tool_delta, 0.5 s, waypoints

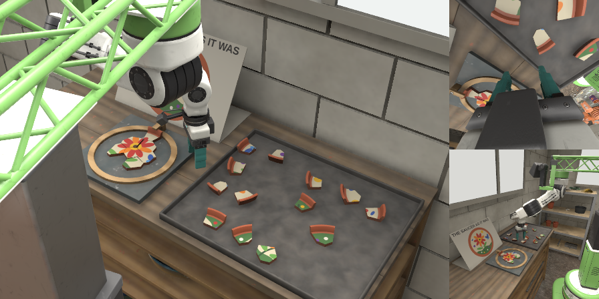R -68 1023 1224, 0 100 0, 30 0 -95, 60. Base. Camera 1970, 0 63 77, 100 -1 0

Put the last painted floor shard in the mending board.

R571609502500500573500 B500500500
